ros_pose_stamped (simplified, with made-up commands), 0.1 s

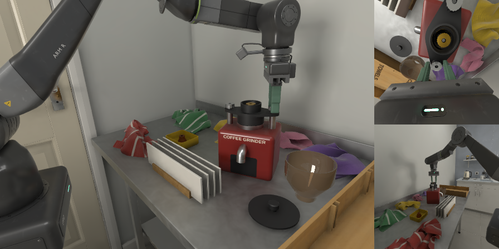R 736 -71 204, 0 -1 -100, 52 85 0, 33. Base. Camera 306 -564 396, 31 88 -35, 93 -36 -7
pose: {position: {x: 0.7357, y: -0.0709, z: 0.2045}, orientation: {x: 0.272, y: 0.962, z: -0.003, w: 0.002}}
gripper: {position: 0.0327}
base: {forward: 0.0000, left: 0.0000, turn_left: 0.000}

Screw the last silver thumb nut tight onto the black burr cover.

pose: {position: {x: 0.7353, y: -0.0706, z: 0.2046}, orientation: {x: 0.159, y: 0.987, z: -0.003, w: 0.002}}
gripper: {position: 0.0157}
base: {forward: 0.0001, left: 0.0000, turn_left: 0.000}
